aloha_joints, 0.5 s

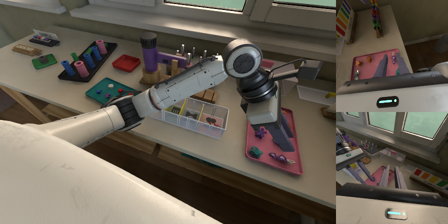R joints 88 101 -75 136 -91 34 12, 465 -273 229, 78 45 -43, 50 -87 0, 18. L joints 54 3 -49 96 67 -82 160, 423 -170 92, -1 -72 -70, -100 1 0, 31. Torso joints 212. Base. Head 25 52. Camera 138 32 425, 56 27 -78, 43 -90 0
[0.936, 0.047, -0.849, 1.671, 1.170, -1.433, 2.785, 0.24, 1.528, 1.756, -1.314, 2.379, -1.595, 0.592, 0.204, 0.14, 0.212, 0.000, 0.000, 0.000, 0.444, 0.902]

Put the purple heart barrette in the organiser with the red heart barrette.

[0.908, -0.018, -0.901, 1.595, 1.113, -1.366, 2.754, 0.24, 1.528, 1.757, -1.315, 2.378, -1.593, 0.591, 0.201, 0.14, 0.212, 0.000, 0.000, 0.000, 0.444, 0.902]
